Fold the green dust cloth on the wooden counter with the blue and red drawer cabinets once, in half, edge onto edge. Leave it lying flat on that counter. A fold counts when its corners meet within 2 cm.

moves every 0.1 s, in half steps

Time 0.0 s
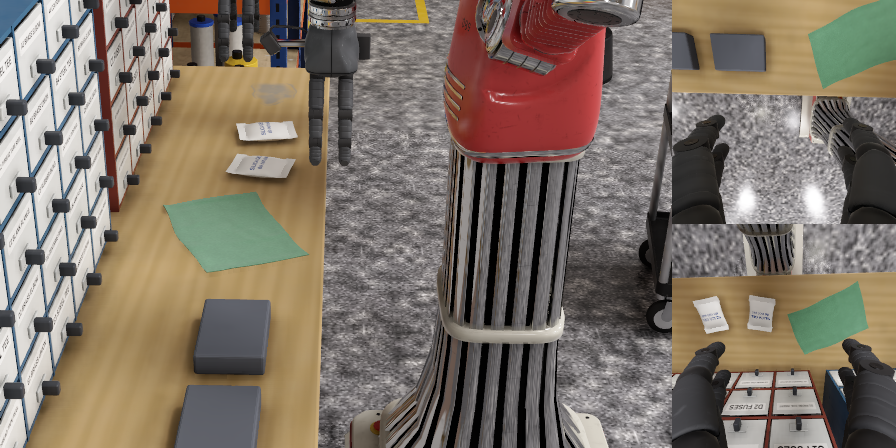C528 R465640682500600500500500400126t518426647i518574647m482574647r482426647e488595760 L501644594500600500500500600126t518574647i518426647m482426647r482574647e577581561

R502498500 L502498500
R505498512 Lt500496500i500504500m500504500r500496500
R510498531 Lt500493500i500508500m500508500r500492500
R514496559 Lt500490500i500510500m500510500r500490500
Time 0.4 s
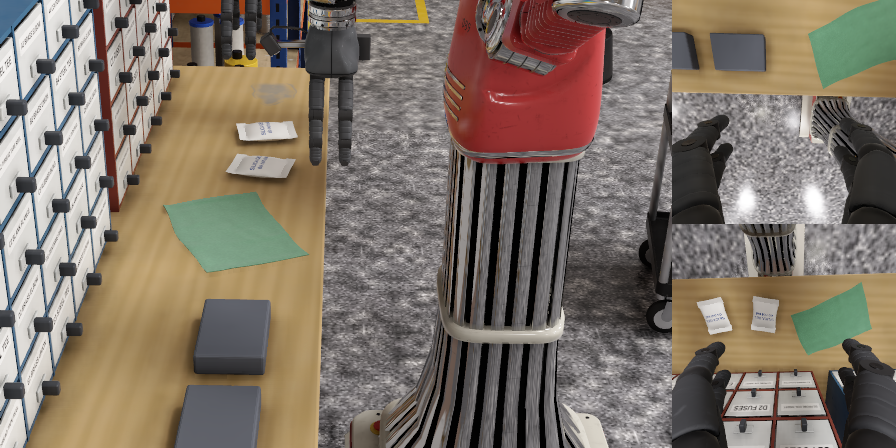C528 R466641686500600500500500400126t518426647i518574647m482574647r482426647e488595763 L502644594500600500500500600120t518569647i518432647m482432647r482568647e577581561

R521496581 Lt500490500i500510500m500510500r500490500
R524498596e512502597 Lt500491500i500510500m500510500r500490500
R524498596e518500593 Lt500493500i500511500m500511500r500489500
R523496582 Lt500495500i500511500m500511500r500489500
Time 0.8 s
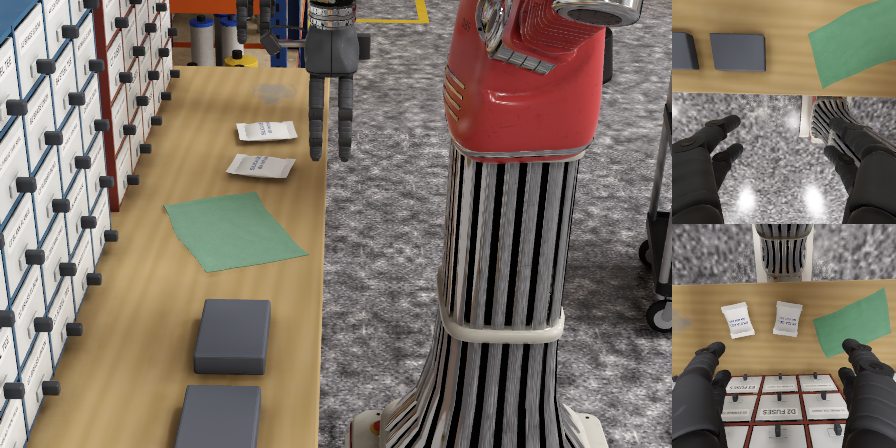C528 R471640706500600499500499400126t518426647i518574647m482574647r482426647e490595782 L502644594500600500500500600096t518557647i518445647m482445647r482555647e577581561

R518496559 Lt500495500i500511500m500511500r500489500
R510498535 Lt500494500i500511500m500511500r500489500
Lt500493500i500511500m500511500r500489500
Lt500492500i500512500m500512500r500488500
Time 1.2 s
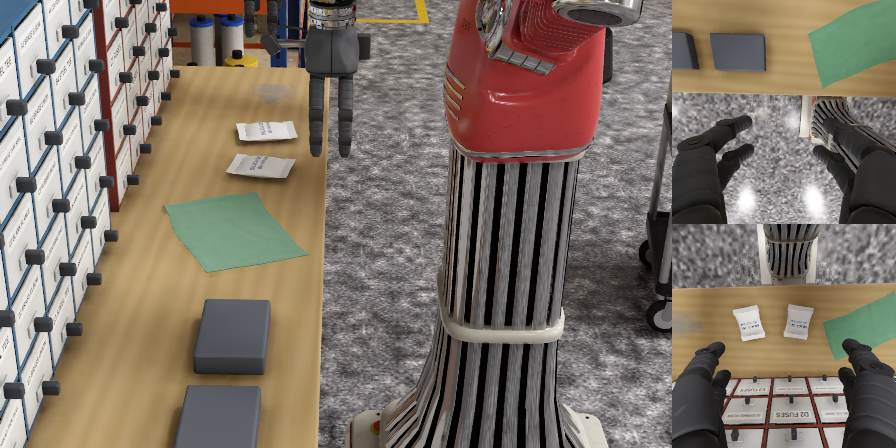C528 R473641712500600499500499400126t518426647i518574647m482574647r482426647e493596790 L502644594500600500500500600079t518551647i518456647m482456647r482544647e577581561

Lt500491500i500512500m500512500r500488500
Lt500491500i500512500m500512500r500488500
Lt500491500i500505500m500505500r500495500
R502496500 Lt500491500i500505500m500505500r500495500
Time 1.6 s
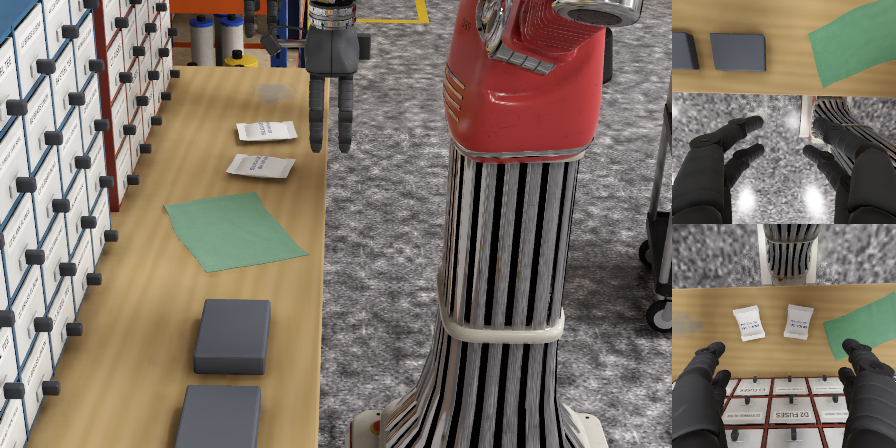C528 R472641712500600500500500400126t518426647i518574647m482574647r482426647e493596790 L502644594500600500500500600053t518539647i518469647m482469647r482531647e577581561

R502494500 L502494500t500490500
Lt500495500
L502496500t500494500
Lt500497499i500505499m500505499r500495499
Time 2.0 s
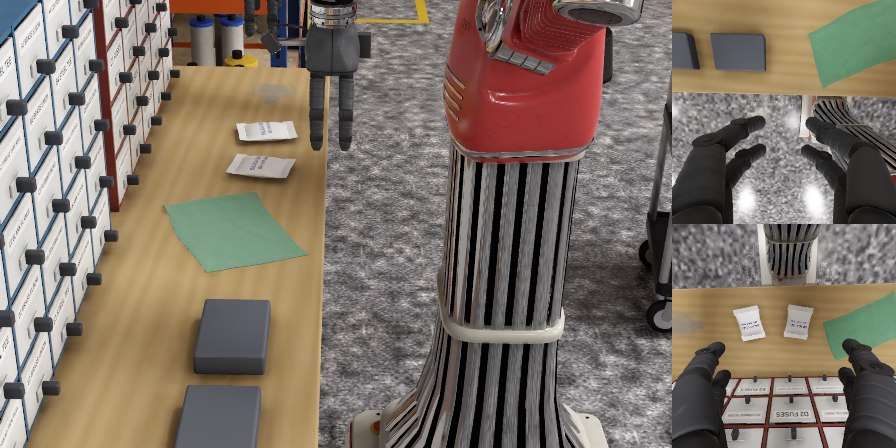C528 R473640712500600500500500400126t518426647i518574647m482574647r482426647e493596790 L502643594500600500500500600043t518530647i518471647m482471647r482529647e577581561

Lt500493498i500510497m500510497r500490497
L502498500t500498500i500502500m500502500r500498500
Li500497501m500497501r500503501
L500502498502498500500t500502501
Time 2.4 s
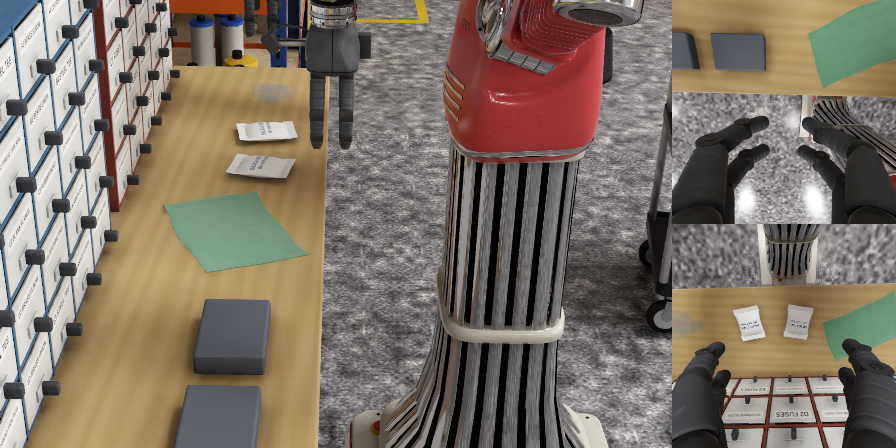C528 R473640712500600500500500400126t518426647i518574647m482574647r482426647e493596790 L502643594500600500500500600037t518527647i518474647m482474647r482526647e577581561

L498506496506494502500
L496510494508490502500e503528486
L496512494510488503500e503538482
L494518496510488501500e499540482
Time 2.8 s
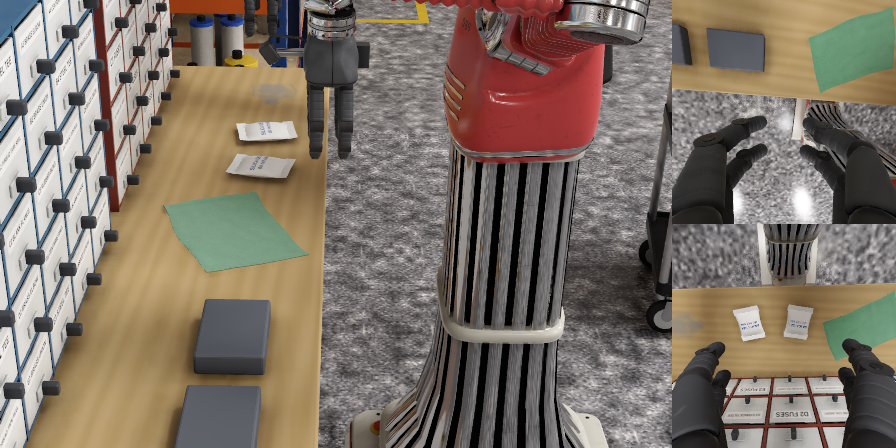C528 R473640712500600500500500400126t518426647i518574647m482574647r482426647e493596790 L501646593498600506493494600039t518528647i518473647m482473647r482527647e577586559

L492522498512486501500e497544482
L488526499516484501500e497552480
L484532501518482501500e495562478
L482538507518482501500e487568479
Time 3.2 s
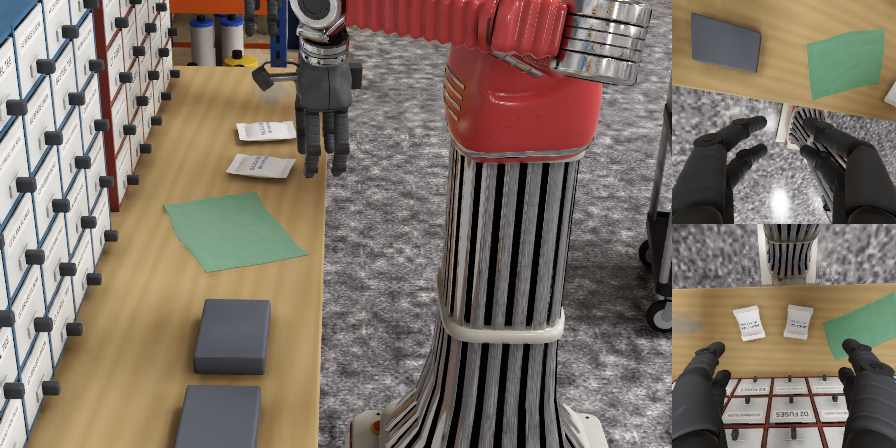C528 R473640712500600500500500400126t518426647i518574647m482574647r482426647e493596790 L498653593497598518481482597039t518528647i518473647m482473647r482527647e577597555

L477540515518482499500e481572481
L471542522520484497500e469576484
L468544530520486495500e463576488
L464546540518486493500e454574491
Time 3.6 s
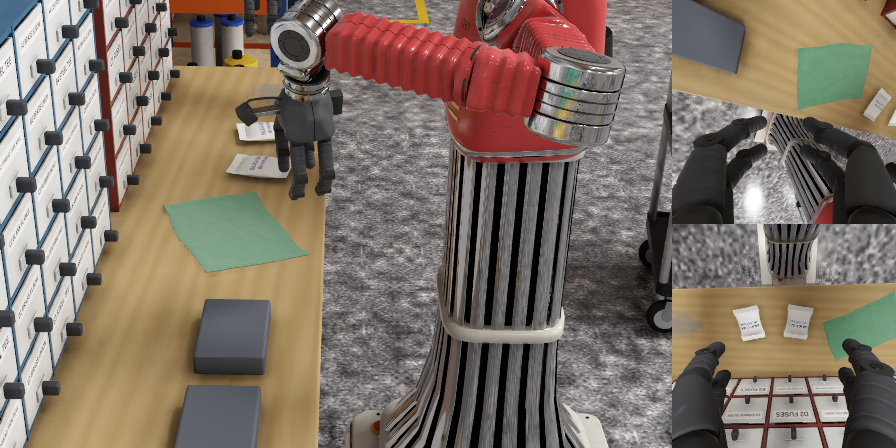C528 R473640712500600500500500400126t518426647i518574647m482574647r482426647e493596790 L491662599496595532470469590039t518528647i518473647m482473647r482527647e571613551

L461544550516488493500
L458542560515490491500e436568502
L456540567515492491500e429562510
L455536577511496491500e423552515
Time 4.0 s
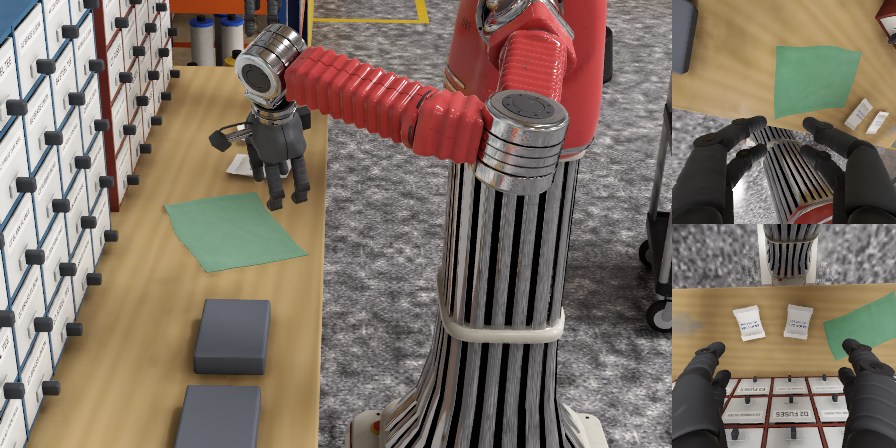C528 R473640712500600500500500400126t518426647i518574647m482574647r482426647e493596790 L482672613501591542461462584039t518528647i518473647m482473647r482527647e556628552

L457530584507498490500e416544523
L456526592505500490500e408536531
L460522592500500492500e412524535
L464518594494502492500e407512541
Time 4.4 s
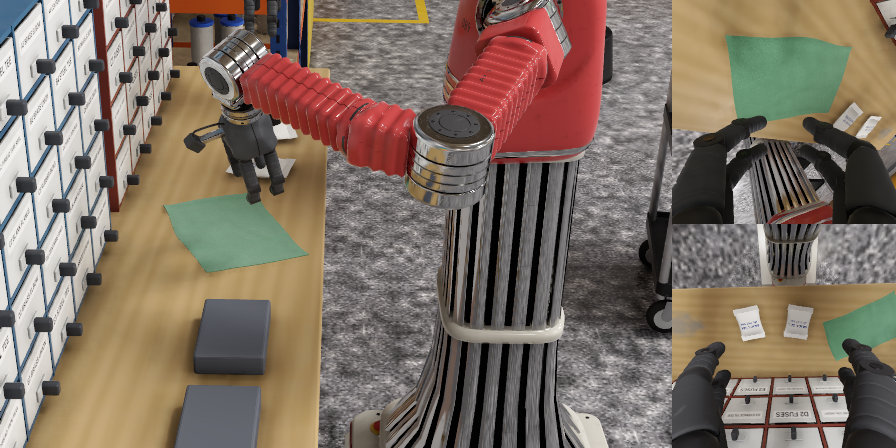C528 R472640712500600500500500400126t518426647i518574647m482574647r482426647e493596790 L473678632507590543459463583039t518528647i518473647m482473647r482527647e537636559

L469512590490502493500e409502547
L471510588488504495500e411492551
L475506585486504497500e417482553
L479504575484502499500e427474552
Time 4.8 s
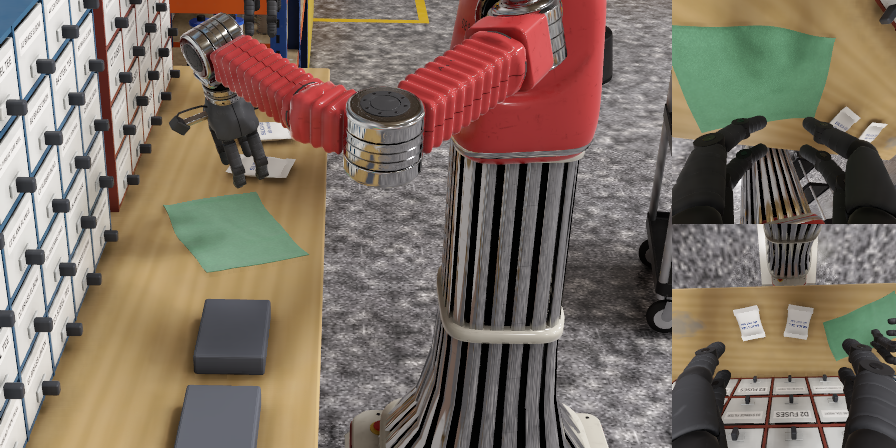C528 R472640712500600500500500400126t518426647i518574647m482574647r482426647e493596790 L467680650512593534460473588039t518528647i518473647m482473647r482527647e518634569

L482502569482502501500e431468556
L482502563480502505500e437464556
L483500551478502505500e445460555
L485498545478502507500e451460555
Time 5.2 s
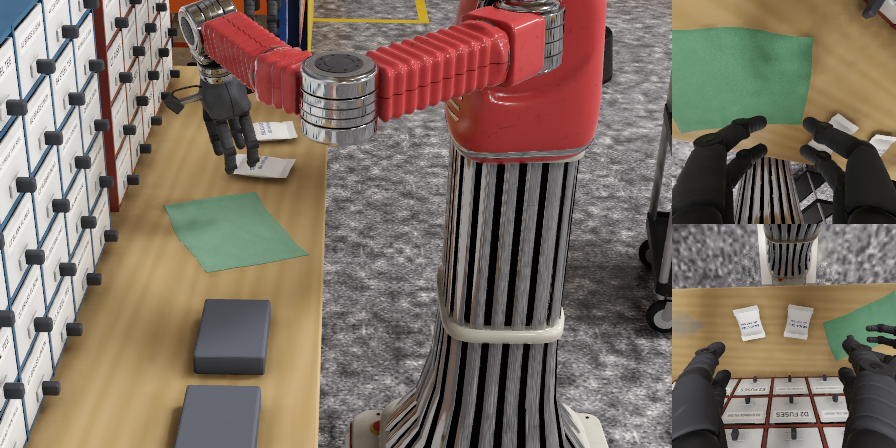C528 R472640712500600500500500400126t518426647i518574647m482574647r482426647e493596790 L463681662511598519461487591039t518528647i518473647m482473647r482527647e504626582

L486496537480500507500e459460552
L488496529481500509500e469462542
L489496523483500509500e474466540
L491494519486498507500e480466535
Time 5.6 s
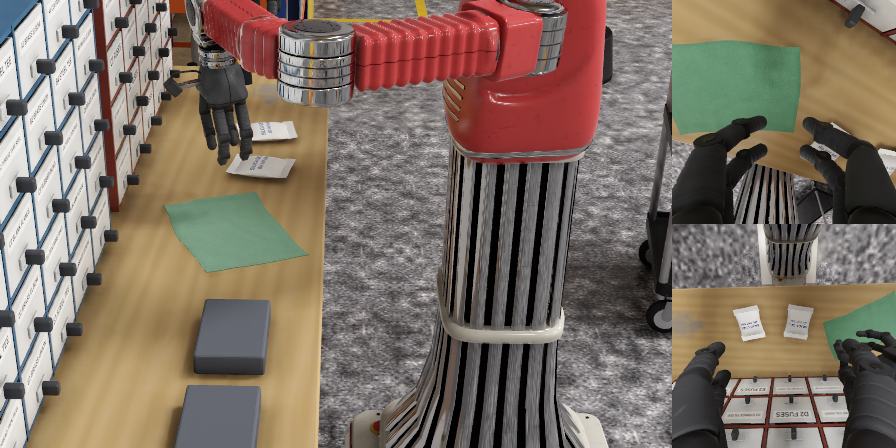C528 R472640712500600500500500400126t518426647i518574647m482574647r482426647e493596790 L460681668505600506462497592039t518528647i518473647m482473647r482527647e497618592

L491494513488498507500e484474529
L493492510490500505500e489478523
L496496506492500504500e491482519
hold
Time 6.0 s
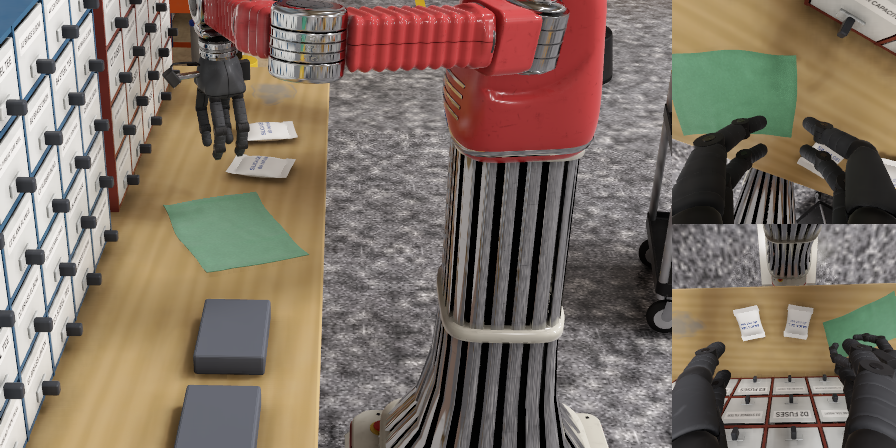C528 R472640712500600500500500400126t518426647i518574647m482574647r482426647e493596790 L458680670501600499461502592039t518528647i518473647m482473647r482527647e494613597

L500498502498500502500
L502498500
hold
hold
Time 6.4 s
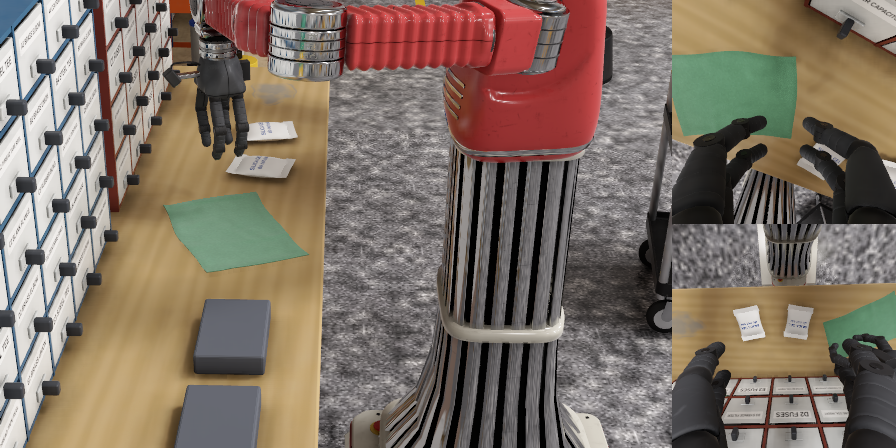C528 R472640712500600500500500400126t518426647i518574647m482574647r482426647e493596790 L458681670501600498461502592039t518528647i518473647m482473647r482527647e494613598

L494514502
L486532501
L478556501500498500500
L476568503
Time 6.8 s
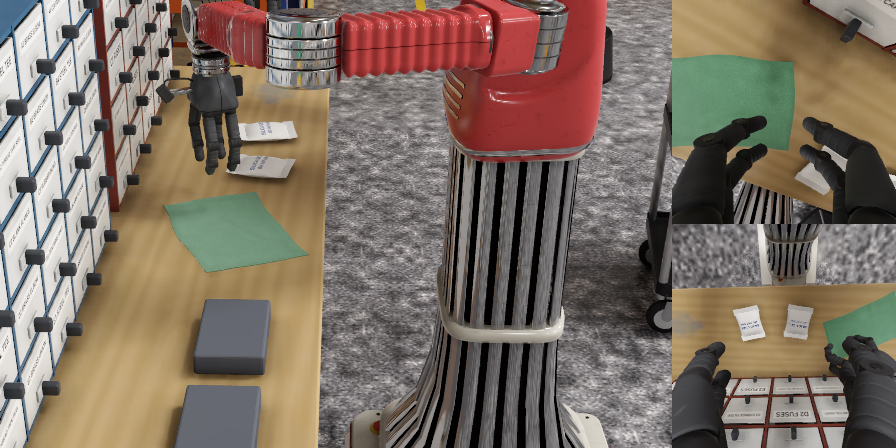C528 R472640712500600500500500400126t518426647i518574647m482574647r482426647e493596790 L454690670501600498460502592039t518528647i518473647m482473647r482527647e493616600

L482572501
L490562501
L496544502
L500528500
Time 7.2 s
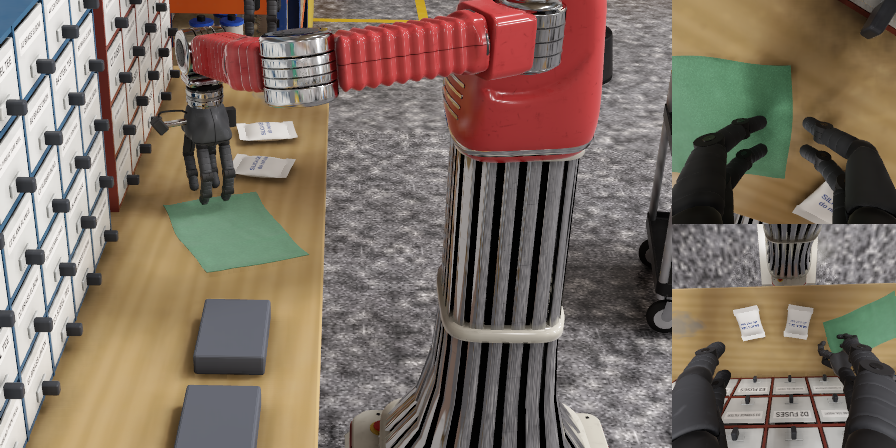C528 R472640712500600500500500400126t518426647i518574647m482574647r482426647e493596790 L452702670501600498460502592039t518528647i518473647m482473647r482527647e491624602

L502522498
L502516500
L502512498r500501500
Lr500502500
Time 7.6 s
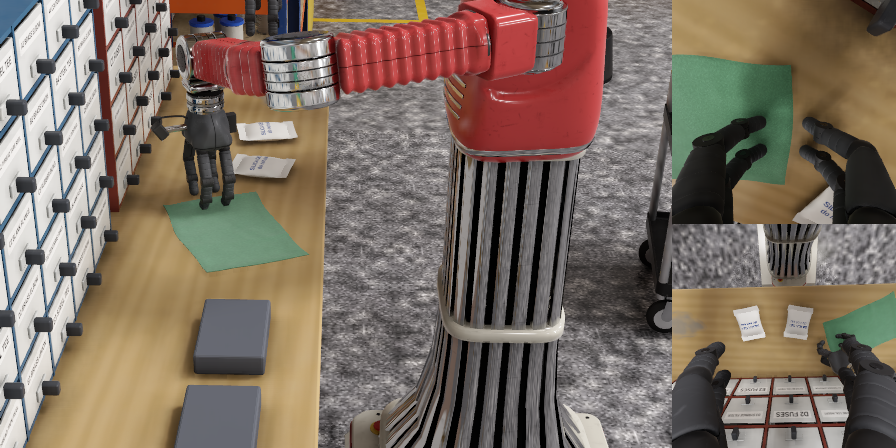C528 R473640712500600500500500400126t518426647i518574647m482574647r482426647e493596790 L452703670500600498460502592039t518528647i518472647m482472647r482527646e491625602

L502512498
Lr500502501
hold
L502508498
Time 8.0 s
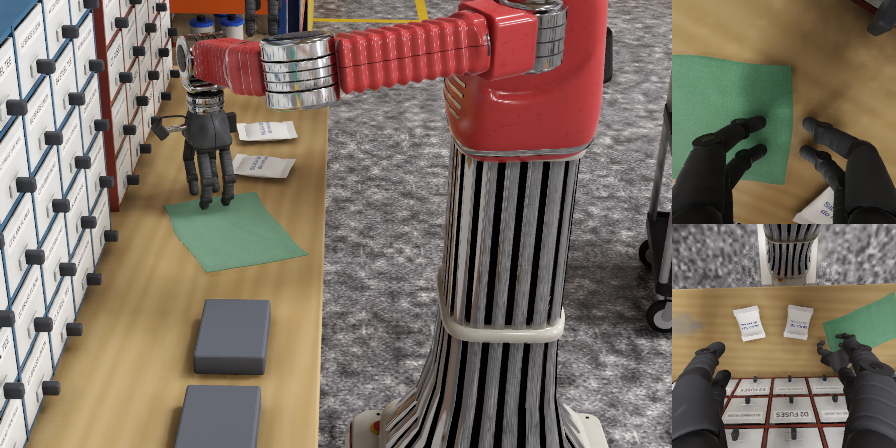C528 R473640712500600500500500400126t518426647i518574647m482574647r482426647e493596790 L452703670500600498460502592039t518528646i518472647m482472646r482527646e491625602

L502506498t500499500i500502500m500501500r500500501
Lt500495500i500505500m500505500r500496501
L502504498
Lt500495500i500505500m500505500r500496500
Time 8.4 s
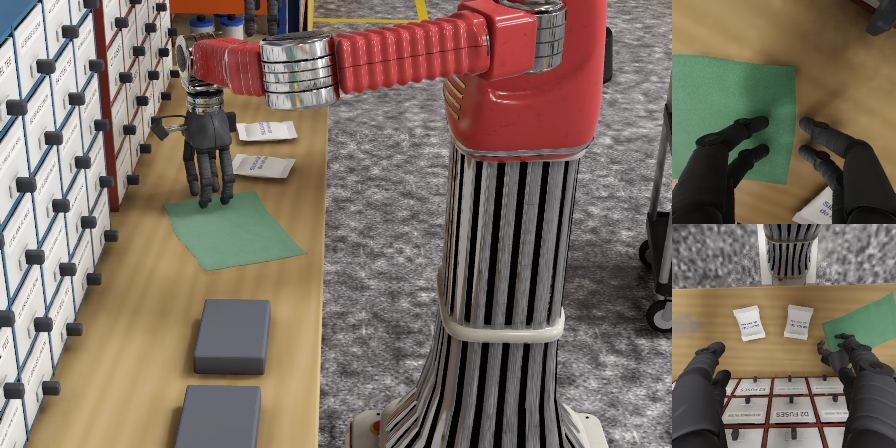C528 R473640712500600500500500400126t518426647i518574647m482574647r482426647e493596790 L451703671501600499460501592031t518523646i518476647m482476646r482526647e491625602

L504506498500500500500t500495500i500505500m500505500r500495500
Lt500495500i500505500m500505500r500495500
Lt500495500
Lt500495500i500504500m500504500r500495500
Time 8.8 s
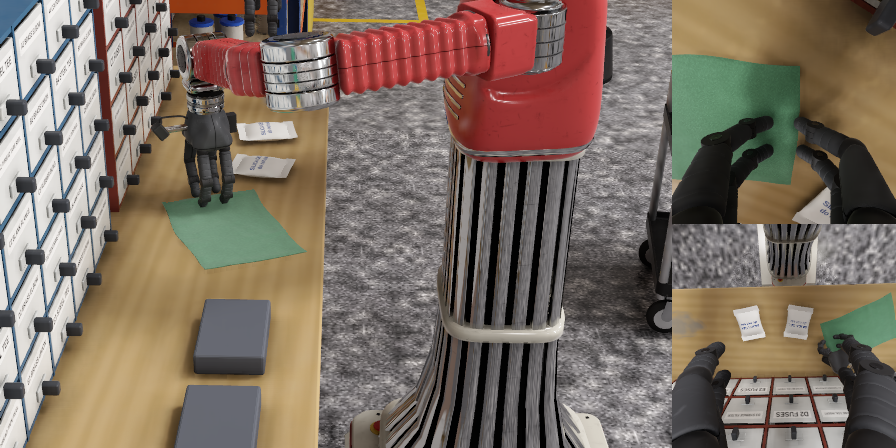C528 R473640712500600500500500400126t518426647i518574647m482574647r482426647e493596790 L452703671500600499460501592021t518518646i518481646m482481646r482523646e491625602

Lt500495500i500504500m500504500
L502504496t500495500i500504500m500504500r500495500
Lt500495500i500504500m500504500r500495500
Lt500495500i500504500m500504500
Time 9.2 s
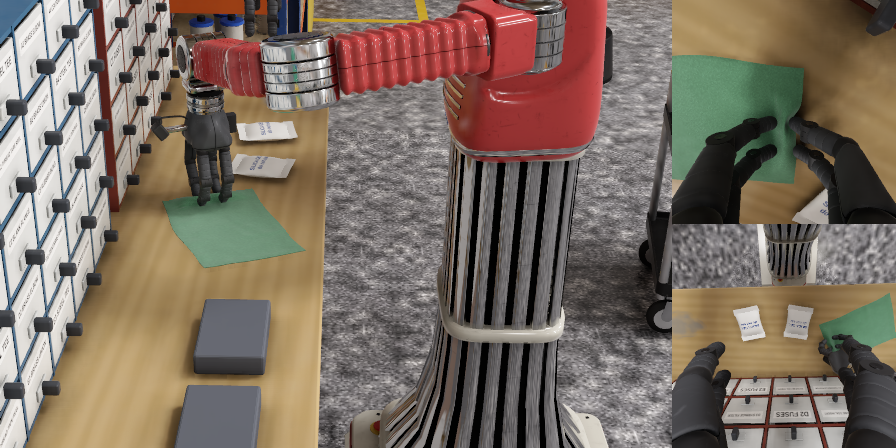C528 R473640712500600500500500400126t518426647i518574647m482574647r482426647e493596790 L451703671500600499460501592012t518512646i518484646m482484646r482519646e491625602

Lt500495500i500504500m500504500r500496500
Lt500495500i500504500m500504500r500496500
Lt500495500i500504500m500504500r500496500
Lt500495500r500496500
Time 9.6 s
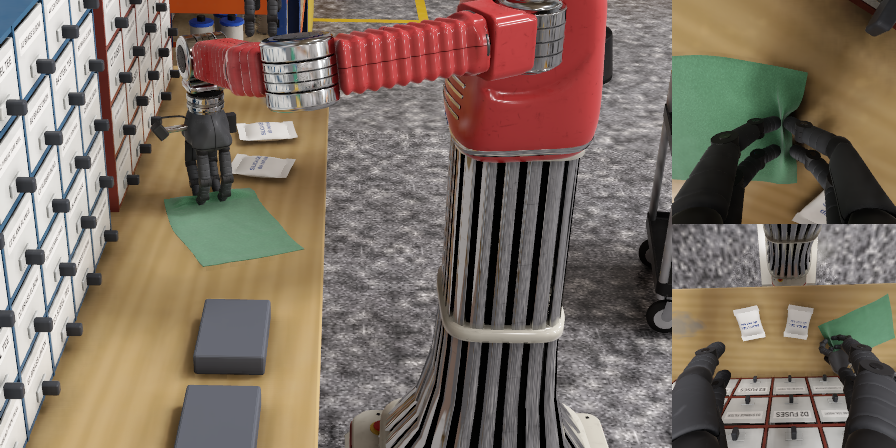C528 R473640712500600500500500400126t518426647i518574647m482574647r482426647e493596790 L451703671500600499461501592001t518506647i518489646m482489646r482514646e491625602

Lt500495500i500504500m500504500r500496500
Lt500495500m500504501r500496501
Lt500495499i500505500r500496500
L504506496t500495499i500501500m500505500r500495500
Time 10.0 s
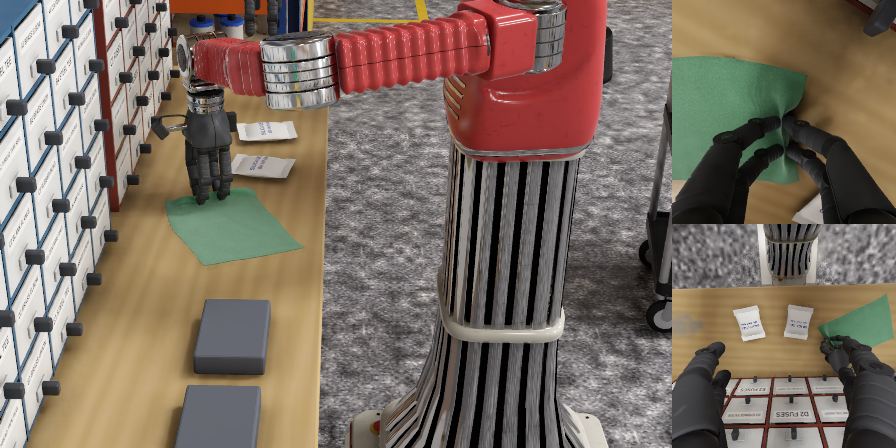C528 R473640712500600500500500400126t518426647i518574647m482574647r482426647e493596790 L451703671500600499461501592000t518505648i518489647m482493647r482510647e491625602

Lt500498499m500506500r500494500
hold
Lm500501499r500493499
Lt500492496i500510496m500509495r500489495
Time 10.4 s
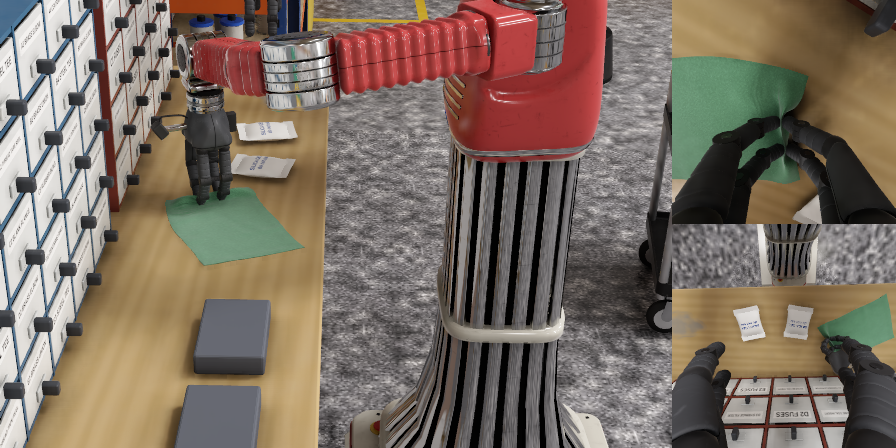C528 R473640712500600500500500400126t518426647i518574647m482574647r482426647e493596790 L451703671500600499461501592000t518505648i518488647m482493648r482509648e491625602

Lt500483491i500523489m500522487r500477487
Lt500475485i500534480m500534478r500466478
L504504496t500473483i500536477m500536476r500464476
L504490494
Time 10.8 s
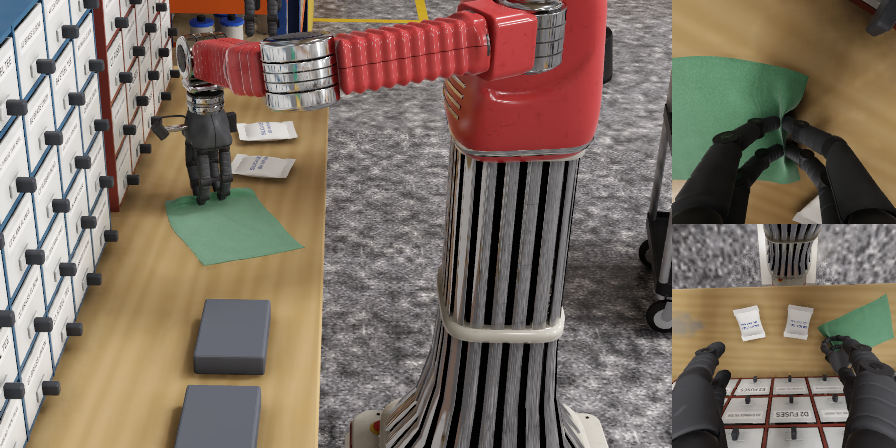C528 R473640712500600500500500400126t518426647i518574647m482574647r482426647e493596790 L452703670500600499461501592000t518504647i518489647m482494647r482508647e491625602

L507472490502500500500
L509448483512500505500
L516436471521500509500
L523436455527500512500
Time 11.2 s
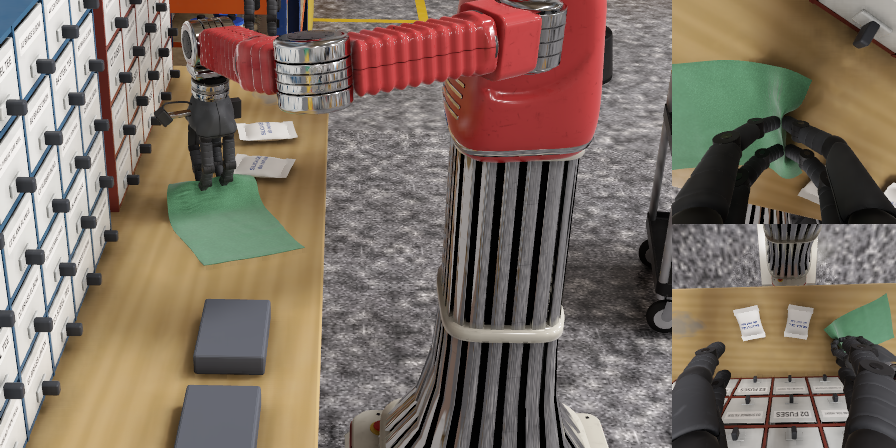C528 R473640712500600500500500400126t518426647i518574647m482574647r482426647e493596790 L454693666496599509461490591000t518504647i518489647m482494647r482508647e496622593

L525444443527500512500e574486400
L528456438527500512500
L528472440525500510500
L525484447522500507500i500536478
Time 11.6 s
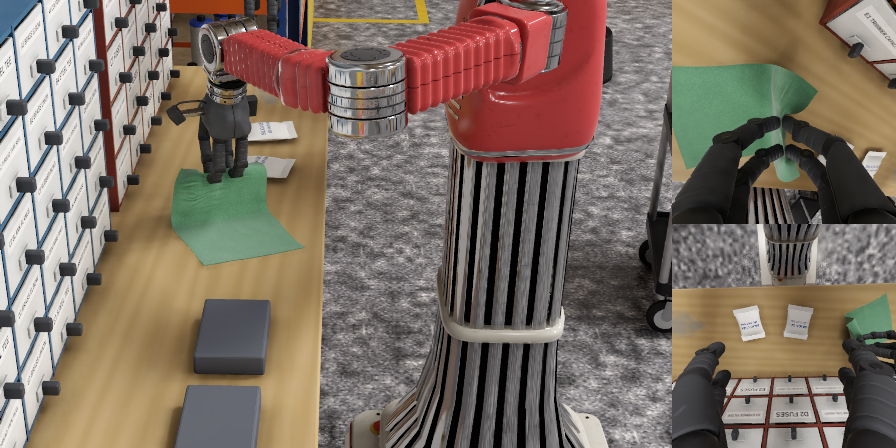C528 R473640712500600500500500400126t518426647i518574647m482574647r482426647e493596790 L459685653488595528462469587000t518504647i518489647m482494647r482508647e513621573

L518494459516500507500
L509496481
L504498494
hold
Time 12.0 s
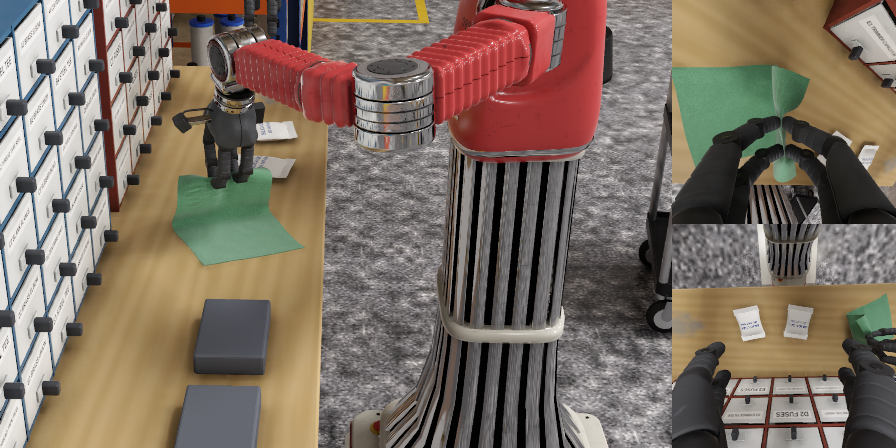C528 R472640712500600500500500400126t518426647i518574647m482574647r482426647e493596790 L460685650486593533463464586000t518504647i518489647m482494647r482508647e521622567

hold
hold
hold
hold
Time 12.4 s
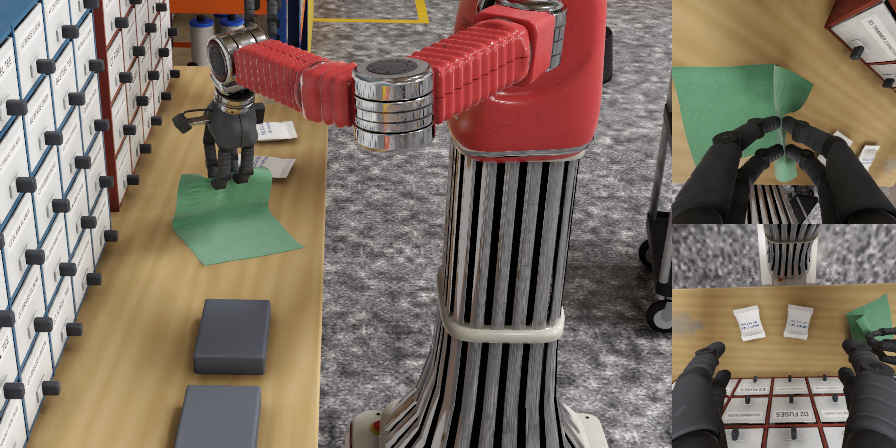C528 R473640712500600500500500400126t518426647i518574647m482574647r482426647e493596790 L460685650486593533463464586000t518504647i518489647m482494647r482508647e520622567

hold
hold
hold
hold
hold
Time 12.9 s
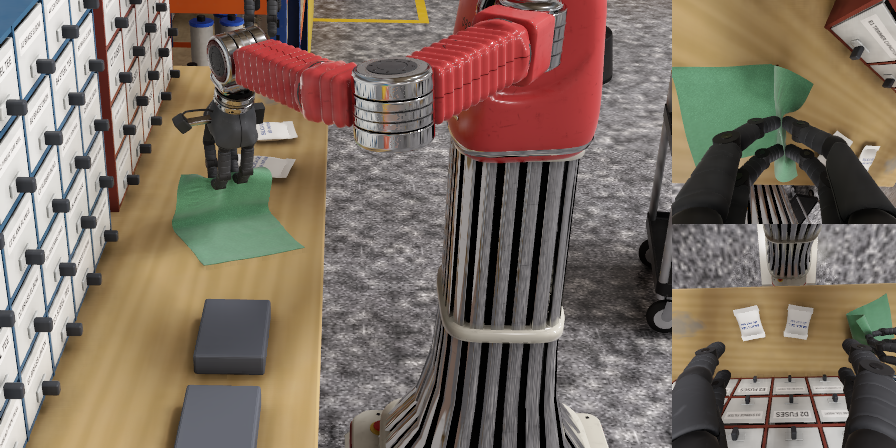C528 R472640712500600500500500400126t518426647i518574647m482574647r482426647e493596790 L460685650486593533463464586000t518504647i518489647m482494647r482508647e520622567

hold
L509498487506500502500
L516502473512502505500
L523508455518502507500
